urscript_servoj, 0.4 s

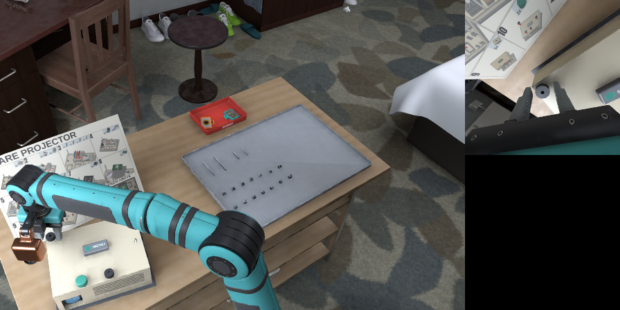R joints -12 13 88 0 78 -111, 775 157 114, 0 0 -100, -84 -55 0, 40. Camera -11 498 1216, 35 -60 -72, -83 -55 6
servoj([-0.2158, 0.2313, 1.5428, 0.0017, 1.3595, -1.9333])
rq_move(162)

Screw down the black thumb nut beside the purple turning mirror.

servoj([-0.2152, 0.2336, 1.5397, 0.0037, 1.3633, -2.7592])
